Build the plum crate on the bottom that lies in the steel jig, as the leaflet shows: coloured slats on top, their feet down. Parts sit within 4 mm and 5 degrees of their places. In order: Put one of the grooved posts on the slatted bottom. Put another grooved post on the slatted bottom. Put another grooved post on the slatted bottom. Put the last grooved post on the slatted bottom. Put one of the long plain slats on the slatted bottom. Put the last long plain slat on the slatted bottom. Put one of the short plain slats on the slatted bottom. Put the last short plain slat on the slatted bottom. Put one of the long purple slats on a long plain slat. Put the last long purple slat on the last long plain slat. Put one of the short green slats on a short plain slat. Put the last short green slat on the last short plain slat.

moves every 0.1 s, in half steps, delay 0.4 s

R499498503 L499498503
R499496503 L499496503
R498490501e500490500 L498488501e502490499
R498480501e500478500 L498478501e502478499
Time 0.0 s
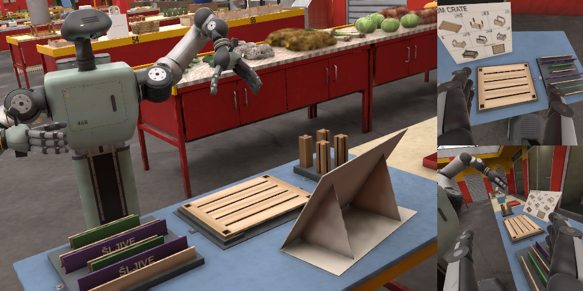C519 R378595579595508529528508404126t500425645i523574647m500574647r477574647e273639602 L508584628519573434406493465126t500576645i523426647m500426647r477426647e484547750

R498468501e498468501 L499470503e500468500
R498460504e500462500 L498462504e500462500
R498452504e501458497 L497452502e499456498
R499448503e503456493 L498446501e499454498
R498454501e502458496 L499452503e501458497
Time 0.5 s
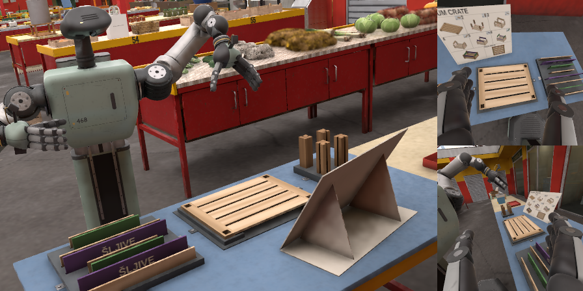C519 R378591579595508529528508404126t500425645i523574647m500574647r477574647e273635602 L508580628519573434406493465126t500576645i523426647m500426647r477426647e484543749

R498458501e500458500 L499458503e502460499
R499460503e500460500 L498460501e502460499
R499458503e502460499 L498458501e500458500
R498458501e500460500 L499458503e500460500
R498458501e500458500 L499458503e500460500
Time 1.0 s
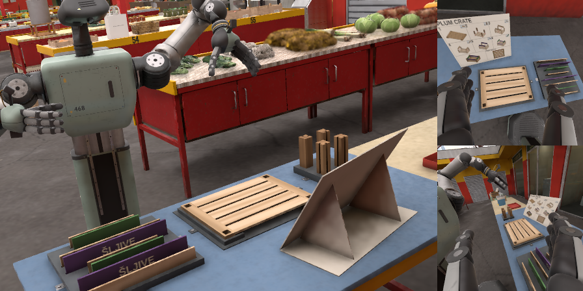C519 R378577579595508529528508404126t500425645i523574647m500574647r477574647e273623601 L508567628519573434406493465126t500576645i523426647m500426647r477426647e483531749

R499460503e500460500 L498460501e502460499
R499460503e501460502 L498460501e502460499
R499460503e500460500 L498458504e502460499
R498460501e500460500 L498460504e500460500
R497458502e500460500 L499458503e500460500
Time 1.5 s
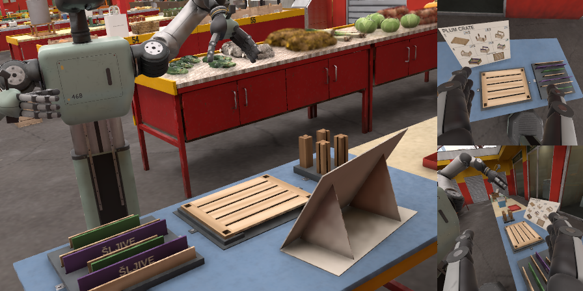C519 R378566579595508529528508404126t500425645i523574647m500574647r477574647e273612601 L508556628519573434406493465126t500576645i523426647m500426647r477426647e483520749

R498458504e500460500 L499458503e502460499
R499458503e500458500 L498458501e502458499
R498458501e500458500 L498458501e502458499
R498458501e500458500 L499458503e500458500
R499458503e500460500 L498458504e500458500
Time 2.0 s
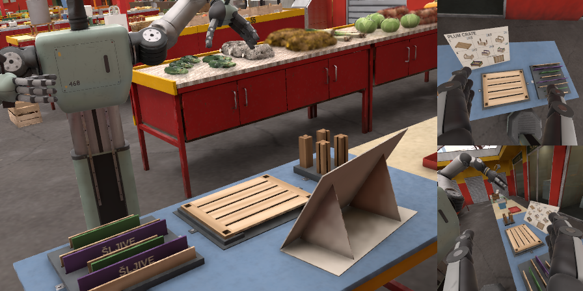C519 R378556580595508529528508404126t500425645i523574647m500574647r477574647e273601601 L508546628519573434406493465126t500576645i523426647m500426647r477426647e483509749

R499458503e500460500 L498458504e500458500
R498458504e500460500 L498458501e502460499
R497462502e500462500 L498460501e502462499
R498468501e499464503 L499466503e503464501
R499474503e500468507 L499476503e503468501
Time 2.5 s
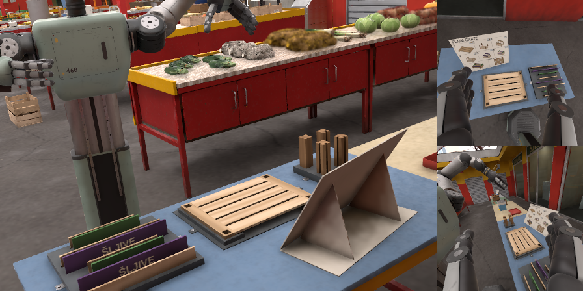C519 R378544579595508529528508404126t500425645i523574647m500574647r477574647e273590601 L508533628519573434406493465126t500576645i523426647m500426647r477426647e483498749

R499486503e499482506 L497486502e503482501
hold
L499498503
hold
hold
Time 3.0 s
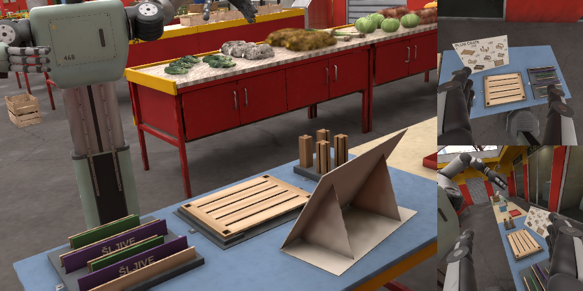C519 R378538579595508529528508404126t500425645i523574647m500574647r477574647e273582602 L508527628519573434406493465126t500576645i523426647m500426647r477426647e484489749

hold
B501503503
B503512512
B506526526
B509540539
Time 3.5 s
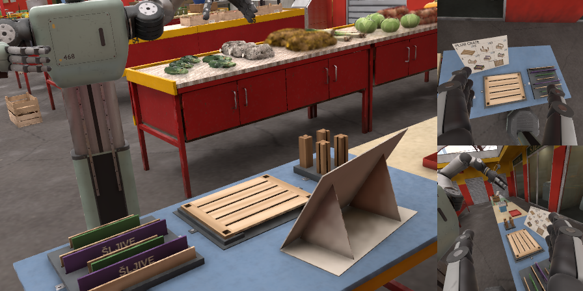C519 R378538579595508529528508404126t500425645i523574647m500574647r477574647e273582602 L508527628519573434406493465126t500576645i523426647m500426647r477426647e484490749

B512550548
R517496508 B513556554
B512557554
B511552551
B510543543
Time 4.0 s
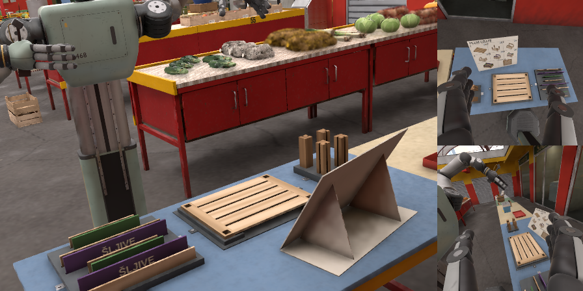C519 R411538583591508541541508409126t500425645i523574647m500574647r477574647e300582593 L534527648527573437412493453126t500576645i523426647m500426647r477426647e493490763

B507531531
L481492494 B504517517
hold
hold
hold
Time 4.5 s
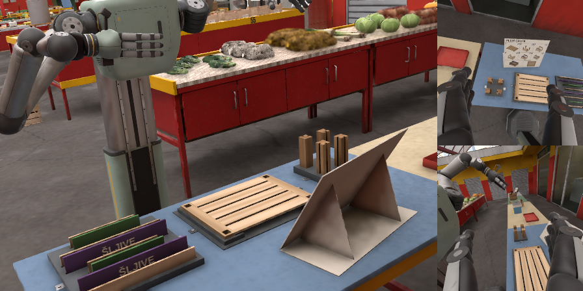C519 R451537595583509555554508416126t500425645i523574647m500574647r477574647e342582587 L562527678536573442420492441126t500576645i523426647m500426647r477426647e503490787

hold
hold
hold
hold
hold
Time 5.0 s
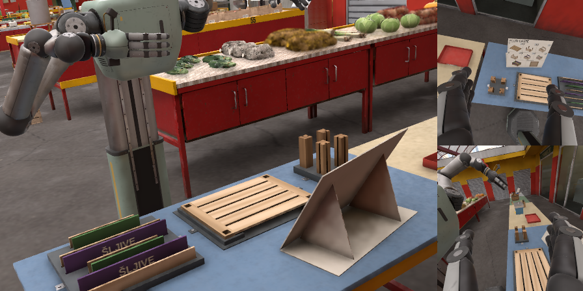C519 R450538594583508555555508417126t500425645i523574647m500574647r477574647e344582586 L560527678537573443420493440126t500576645i523426647m500426647r477426647e503490788

hold
L497508495499494506500t500498500i500502500m500502500r500502500
L503520493497486514500t500495500i500505500m500505500r500505500
L507530493496478519500t500492500i500508500m500508500r500508500
L507536493493474522500t500490500i500510500m500510500r500510500
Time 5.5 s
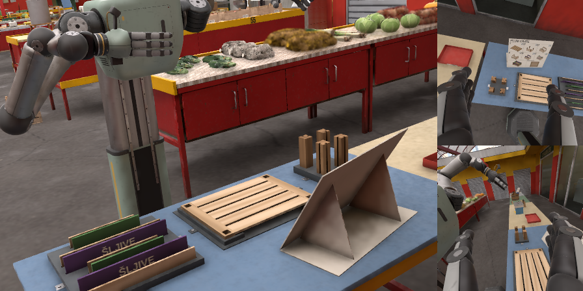C519 R452537595583508555555508417126t500425645i523574647m500574647r477574647e344582586 L562527678537573442420493440126t500576645i523426647m500426647r477426647e504490788

L504540492491472523500t500490500i500510500m500510500r500510500
L501540494491472523500t500492500i500510500m500510500r500510500
L501540497490470521500t500493500i500510500m500510500r500510500
L501540497490470521500t500494500i500511500m500511500r500511500
L501542497490470521500t500493500i500511500m500511500r500511500
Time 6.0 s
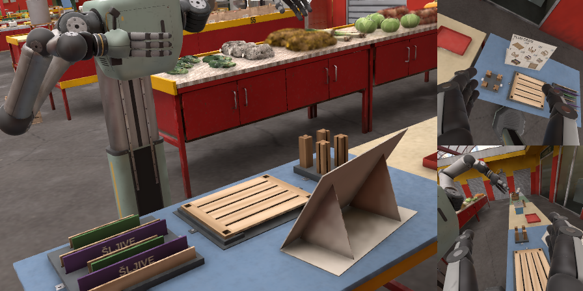C519 R452538595583508555555508417126t500425645i523574647m500574647r477574647e344582586 L563536676535577446437476426109t500564645i523438647m500438647r477438647e510489785

L502540496490470521500t500493500i500511500m500511500r500511500
L501540497490472521500t500492499i500511500m500511500r500511500
L501542497489470520500t500491499i500511500m500511500r500511500
L501542497489470520500t500490500i500505500m500505500r500505500
L499540498491470518500t500490500i500505500m500505500r500505500
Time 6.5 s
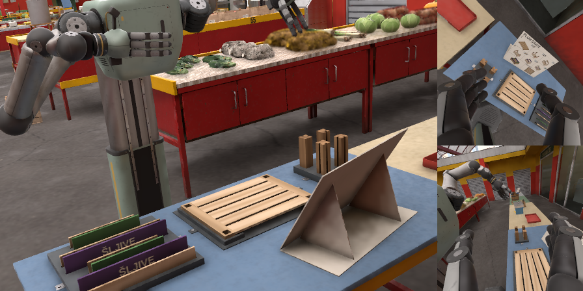C519 R452537595583508555555508417126t500425645i523574647m500574647r477574647e344582586 L564548674533579448466459415083t500555646i523454647m500454647r477454647e516492783

L499540498491470518500t500490500
L499542498489470520500t500491500
L502540499489470520500t500494499i500505499m500505499r500505499
L501540497489470520500t500499500i500501500m500501500r500501500
L499540498490468521500t500498500
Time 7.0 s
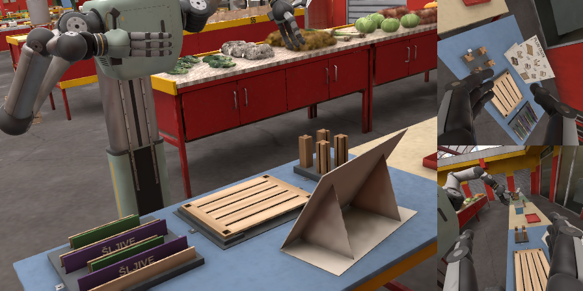C519 R452537595583508555555508417126t500425645i523574647m500574647r477574647e344582586 L565559673533580450500447415060t500542645i523465647m500465647r477465647e521496782

L499542498490468521500
L500542500491470518500i500499500m500499500r500499500
L500540500490470517500
L499540498489468520500
L499540498489468520500
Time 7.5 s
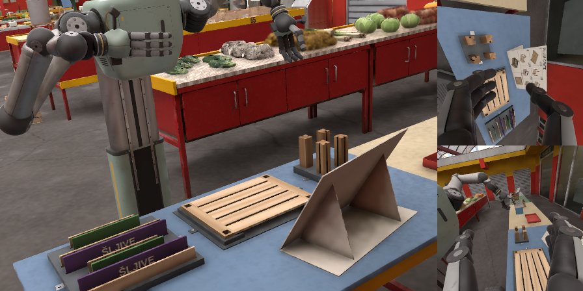C519 R452537595583508555555508417126t500425645i523574647m500574647r477574647e344582586 L565573672531582451538442428053t500537645i523467647m500467647r477467647e527500780

L499542498491470518500
L500542500491470518500
L499540498489468520500
L499540498489468520500
L499540498490470517500
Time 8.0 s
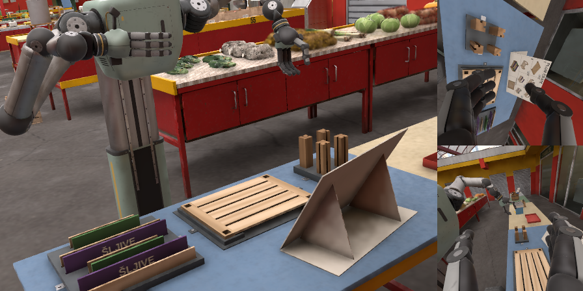C519 R452537595583508555555508417126t500425645i523574647m500574647r477574647e344582586 L566583672531582453564445446053t500536645i523466647m500466647r477466647e531504777

L500542500490470517500
L500542500491468518500
L499542498491468518500
L499540498490468517500
L499540498490468517500
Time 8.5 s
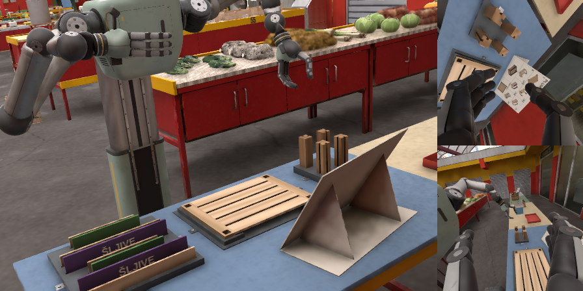C519 R452537595583508555555508417126t500425645i523574647m500574647r477574647e344582586 L566595671530583453585454474053t500536645i523466647m500466647r477466647e536509775

L499540498491468518500
L499542498491468518500
L500542500490468517500
L500540500490470517500
L497540499489468520500
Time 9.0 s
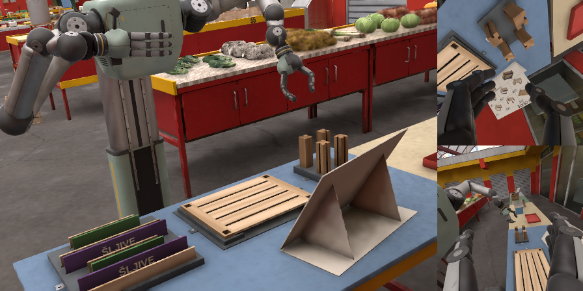C519 R452537595583508555555508417126t500425645i523574647m500574647r477574647e344582586 L567608670530584455595471509053t500536645i523466647m500466647r477466647e540515772

L499540498488468518500
L499544498490470517500
L500548500491472516500
L499554498492476513500
L499556498494484509500
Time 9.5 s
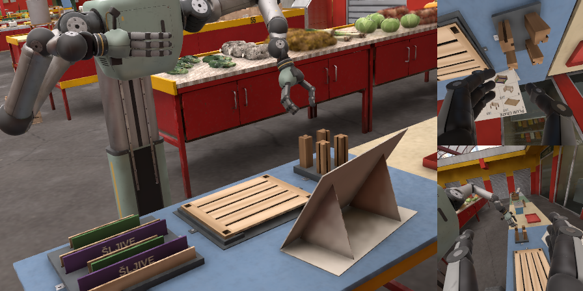C519 R452537595583508555555508417126t500425645i523574647m500574647r477574647e344582586 L567619670529585455592488536053t500536645i523466647m500466647r477466647e543521769

L498548501498490504500
L498538501499496503500
L498522501
L497508502500500500500
hold
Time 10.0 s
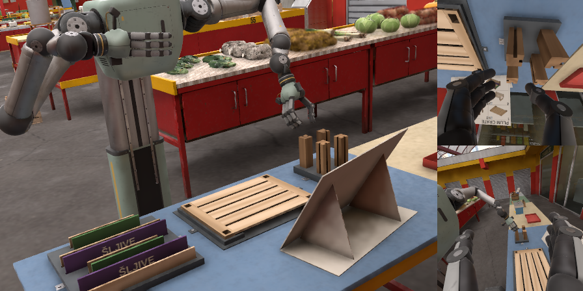C519 R452537595583508555555508417126t500425645i523574647m500574647r477574647e344582586 L567633670529585456584499554053t500536645i523466647m500466647r477466647e547529766

hold
hold
hold
hold
L498496501
hold
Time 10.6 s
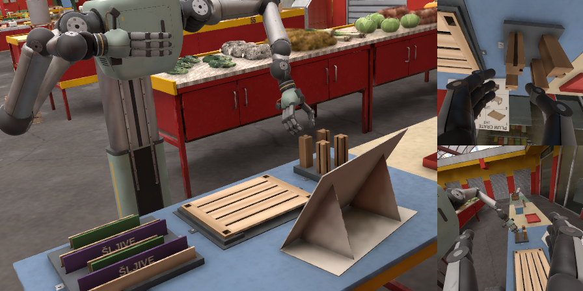C519 R452537595583508555555508417126t500425645i523574647m500574647r477574647e344582586 L567637670528585456584500554053t500536645i523466647m500466647r477466647e547531765

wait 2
L497518507t500499500i500501500m500501500r500501500
L498540511501500497500
L499550513
L498550511t500499500
L499540506
L497530502
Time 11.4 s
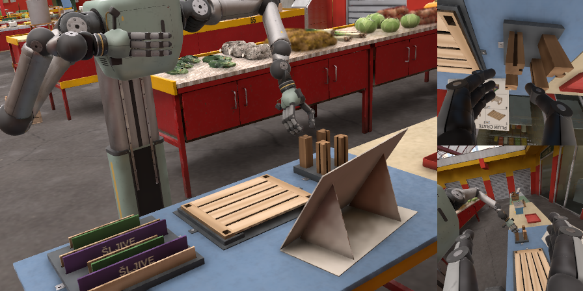C519 R452537595583508555555508417126t500425645i523574647m500574647r477574647e344582586 L567639671529585456584500554052t500536645i523466647m500466647r477466647e547533764

L497516502
hold
hold
Lt500498500i500502500m500502500r500502500
Lt500495500i500505500m500505500r500505500
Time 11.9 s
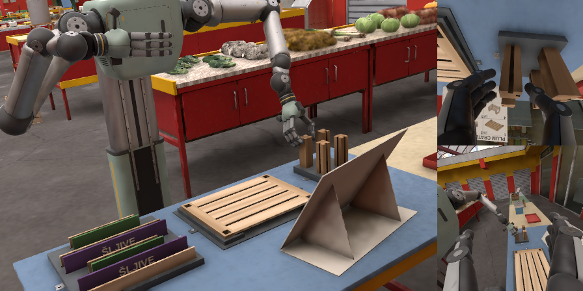C519 R452537595583508555555508417126t500425645i523574647m500574647r477574647e344582586 L567651672529585457584499554051t500535645i523467647m500467647r477467647e548539763

Lt500495500i500505500m500505500r500505500
Lt500495500i500505500m500505500r500505500
Lt500494500i500506500m500506500r500506500
Lt500494500i500506500m500506500r500506500
Lt500494500i500506500m500506500r500506500
Lt500497500i500506500m500506500r500506500
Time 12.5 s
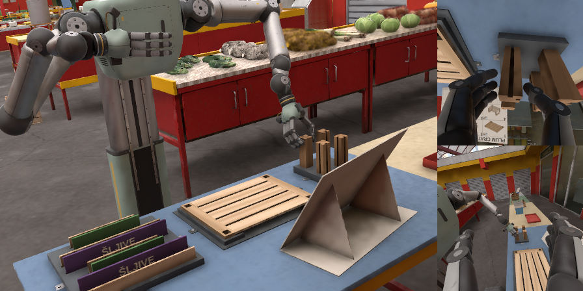C519 R452537595583508555555508417126t500425645i523574647m500574647r477574647e344582586 L567651672529585456584499554043t500531645i523471647m500471647r477471647e548539763

Lt500494498i500503499m500503499r500503499
Lt500483494i500507497m500507497r500507497
Lt500474489i500512496m500512496r500511496
Lt500472488i500514495m500514495r500514495
L498494501i500515495m500515495
